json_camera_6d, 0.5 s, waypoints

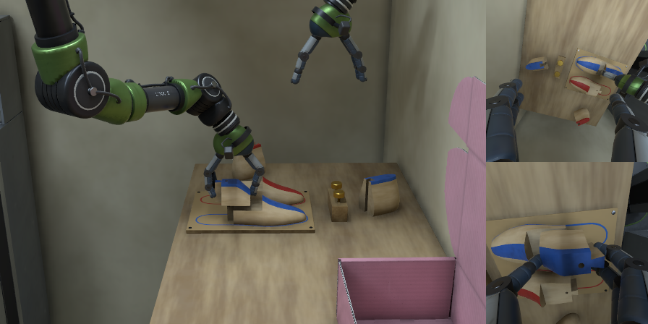R -20 63 1563, 1 94 33, -100 0 3, 66, tips 0 -43 145, 12 47 147, -12 32 146. L 188 -189 1491, 1 94 34, -98 7 -16, 126, tips 0 75 145, 12 -74 147, -12 -74 147. Base. Camera 669, -2 -94 -34
{"right": {"position": [-0.020, 0.063, 1.563], "rotation": [-0.032, 0.334, -0.942, -0.999, -0.001, 0.034], "gripper": 0.066, "thumb": [0.000, -0.043, 0.145], "index": [0.012, 0.047, 0.147], "middle": [-0.012, 0.032, 0.146]}, "left": {"position": [0.188, -0.189, 1.491], "rotation": [0.177, 0.332, -0.927, -0.984, 0.070, -0.163], "gripper": 0.126, "thumb": [0.000, 0.075, 0.145], "index": [0.012, -0.074, 0.147], "middle": [-0.012, -0.074, 0.147]}, "base": [0.000, 0.000, 0.000]}

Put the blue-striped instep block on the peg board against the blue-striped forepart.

{"right": {"position": [-0.020, 0.066, 1.561], "rotation": [-0.024, 0.309, -0.951, -1.000, -0.006, 0.024], "gripper": 0.051, "thumb": [0.000, -0.017, 0.140], "index": [0.012, 0.023, 0.144], "middle": [-0.012, 0.009, 0.140]}, "left": {"position": [0.188, -0.189, 1.491], "rotation": [0.177, 0.332, -0.926, -0.984, 0.070, -0.163], "gripper": 0.126, "thumb": [0.000, 0.075, 0.145], "index": [0.012, -0.074, 0.147], "middle": [-0.012, -0.074, 0.147]}, "base": [0.000, 0.000, 0.000]}
